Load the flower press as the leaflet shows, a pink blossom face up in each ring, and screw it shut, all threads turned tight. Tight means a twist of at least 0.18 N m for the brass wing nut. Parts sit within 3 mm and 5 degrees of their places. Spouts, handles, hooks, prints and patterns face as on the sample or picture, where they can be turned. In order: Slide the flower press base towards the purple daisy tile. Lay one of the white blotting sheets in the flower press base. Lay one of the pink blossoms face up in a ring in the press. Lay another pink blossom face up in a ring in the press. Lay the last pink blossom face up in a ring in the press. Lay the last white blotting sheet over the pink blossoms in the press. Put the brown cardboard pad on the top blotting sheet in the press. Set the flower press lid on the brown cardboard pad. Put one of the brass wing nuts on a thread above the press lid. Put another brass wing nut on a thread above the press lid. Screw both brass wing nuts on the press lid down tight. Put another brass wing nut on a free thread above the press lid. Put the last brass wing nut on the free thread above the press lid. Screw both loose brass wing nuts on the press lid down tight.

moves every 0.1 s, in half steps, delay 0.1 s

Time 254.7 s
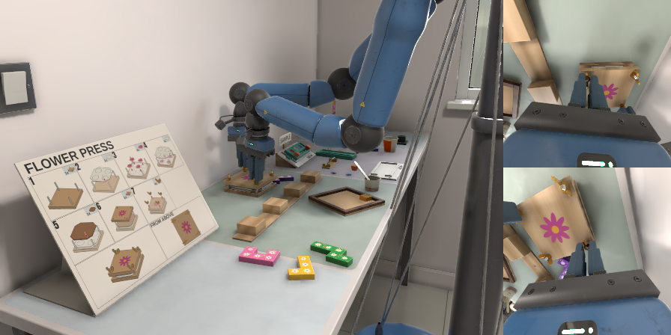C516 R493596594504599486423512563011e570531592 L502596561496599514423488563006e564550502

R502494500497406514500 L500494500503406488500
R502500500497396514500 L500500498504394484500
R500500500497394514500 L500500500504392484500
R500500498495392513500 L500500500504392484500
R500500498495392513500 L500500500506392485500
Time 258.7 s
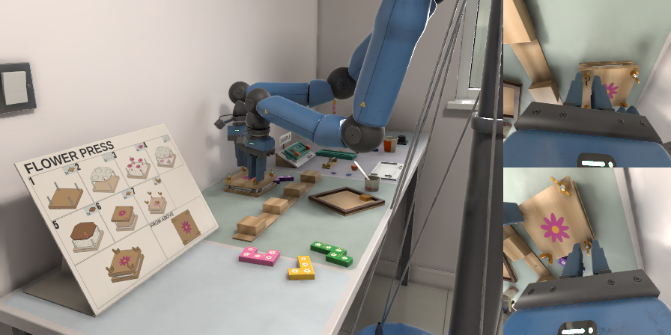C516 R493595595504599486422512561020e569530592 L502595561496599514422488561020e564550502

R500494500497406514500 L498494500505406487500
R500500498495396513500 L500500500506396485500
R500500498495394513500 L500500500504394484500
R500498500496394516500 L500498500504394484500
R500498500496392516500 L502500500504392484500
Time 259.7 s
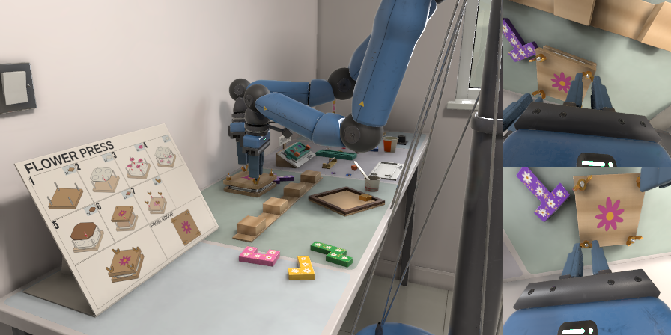C516 R493594594504599486462488408020e570531592 L502594561496599514462511408020e564550502

R500498500496394516500 L500500500505392487500
R500498500494394515500 L502500500506392485500
R500502500497398514500 L500502500504398484500
R500514500498422510500 L500512500503422488500
R500522500499456506497 L500522500501458494497
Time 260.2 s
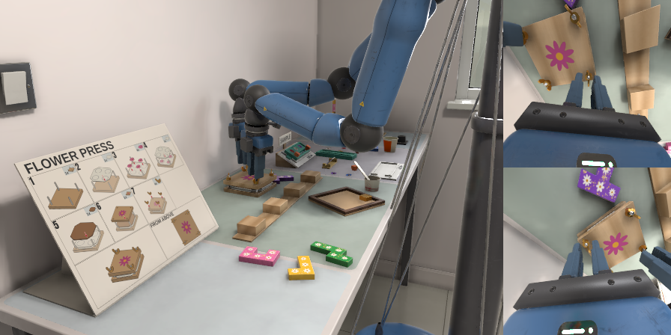C516 R493594595504599486565487425020e570530592 L501594561496599514565513425020e564550502

R500516500500520498500 L500518500499520504500
R502506500502576490500 L500506500497576512500
R502500500503600486500 L502500500497600514500
R500498500504604484500 L500498500497604514497
R500500500506604485497 L500498500496604516500
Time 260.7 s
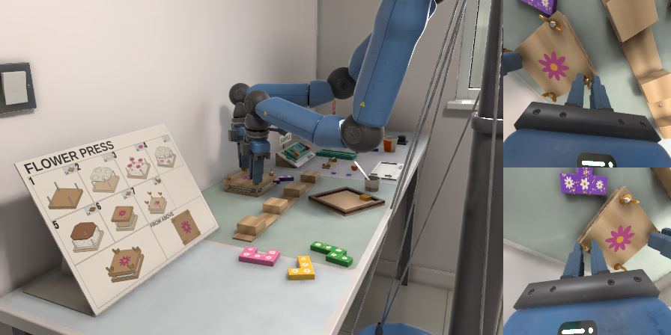C516 R493597595504599486523485404018e569530592 L502597561496599514524514404013e564550502

R500500500505602487500 L500500500496604516497
R500500500503602486497 L500500498497604514500
R500500500503604486500 L500500498495602513500
R500500500504604484500 L500500500494602515500
R500500500504604484500 L500500500496604516500
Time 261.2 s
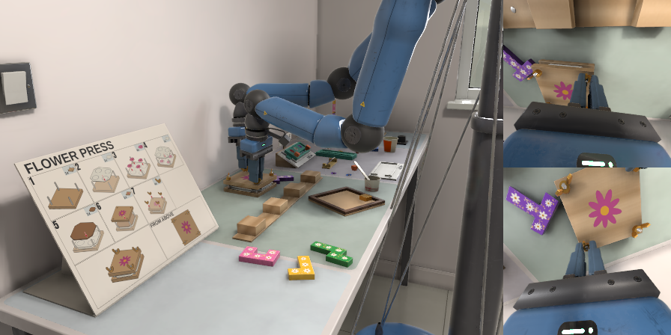C516 R493597594504599486431492428012e570530592 L501597561496599514431507428011e564550502

R500500500503604486500 L500500500496604516500
R500500500503604486500 L500500500496604516503
R500498500504604484503 L500500500497604514500
R500498500504604484497 L500500500497604514500
R500500500505604487500 L500500500496604516497
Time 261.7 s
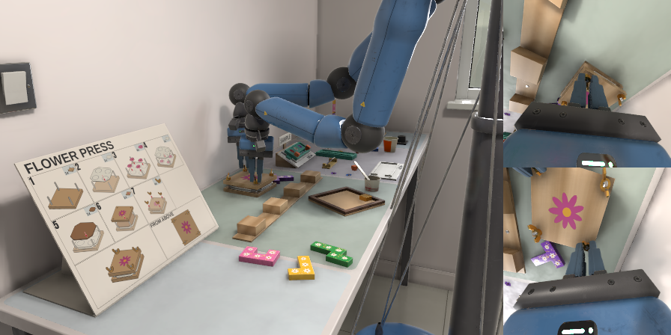C516 R493597595504599486402507518012e569530592 L501597561496599514402494518014e564550502

R500498500505594487508 L500496500497594514506
R500486498501542494500 L502486500498542508500
R500474500500484502500 L500476500500484498500
R502482500498436510500 L500482498502438490500
R500494500497406514500 L500492500503406486500
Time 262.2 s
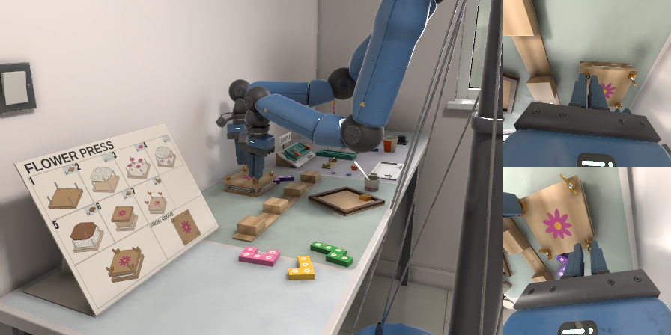C516 R493594595504599486419511557017e570531592 L502595561496599514419488557010e564550502

R500500500495396513500 L502500500504394484500
R500500500495394513500 L500500500504394484500
R500500500496392516500 L500500500504392484500
R500500500496392516500 L500500500504392484500
R500498500496392516500 L500500500504394484500
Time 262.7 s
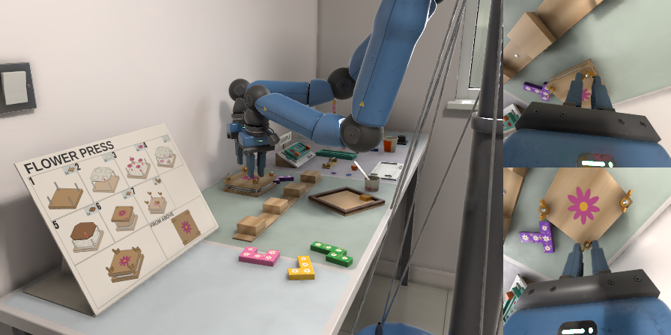C516 R493594595504599486410497456020e570530592 L501594561496599514410503455020e564550502

R500498500496392516500 L500498500504392484500
R502500499496392516500 L500498500504392484500
R502500499497394514500 L500500500503394486500
R500500500497394514500 L502500499503392486500
R500498500494392515500 L502500499506392485500
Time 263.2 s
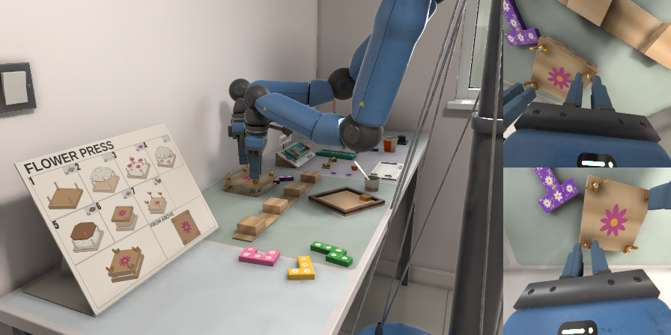C516 R493594594504599486492487401020e570531592 L501594561496599513492513401020e564550502

R500498500494392515500 L500500500506394485500
R500502500497398514500 L500502500504398484500
R500514500497422512500 L500512500503422488500
R500524500499458506497 L500522500501458494497
R502518500500520498500 L500518500499520504500
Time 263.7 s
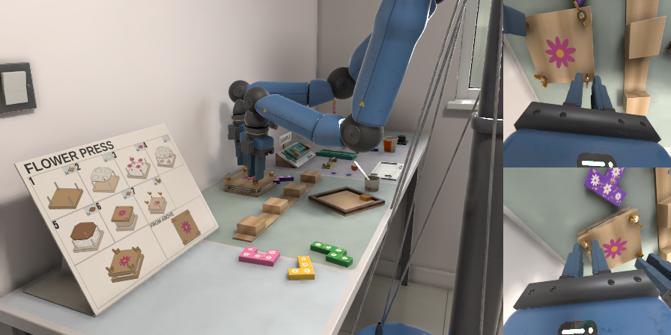C516 R493595594504599486569487429020e569530592 L502595561496599514569512429020e564550502

R500504500504576491500 L500506500497576512500
R500500500505600487500 L500498500497598514497
R500498500504602484500 L502498500497602514500
R500498500504602484497 L500500500496604516497
R500500500503604486500 L500500500496604516500
